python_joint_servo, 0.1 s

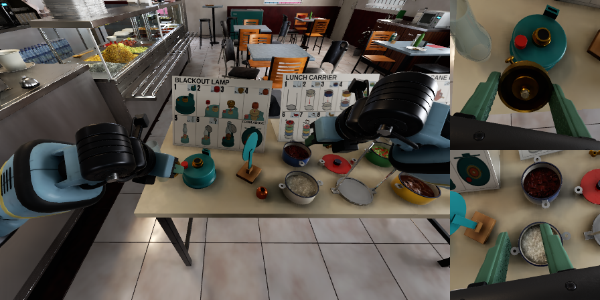R joints 88 51 -50 126 -123 100 58, 510 -248 1075, 57 0 -82, 1 -100 1, 37. L joints 79 41 -54 132 -132 99 58, 472 154 1016, 56 -13 -82, -23 -97 0, 58. Torso joints 449. Base. Head 0 43. Camera 171 0 1368, 73 0 -69, 0 -100 0
right.servo_j([1.535, 0.889, -0.874, 2.191, -2.150, 1.746, 1.018])
right.gripper.move(0.037)
left.servo_j([1.383, 0.717, -0.937, 2.307, -2.305, 1.732, 1.008])
left.gripper.move(0.058)
torso.move(0.449)
base.move(0.000, 0.000, 0.000)
head.move(-0.002, 0.759)

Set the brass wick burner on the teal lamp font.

right.servo_j([1.534, 0.890, -0.873, 2.190, -2.150, 1.744, 1.017])
left.servo_j([1.432, 0.650, -0.918, 2.213, -2.232, 1.786, 1.030])
left.gripper.move(0.048)
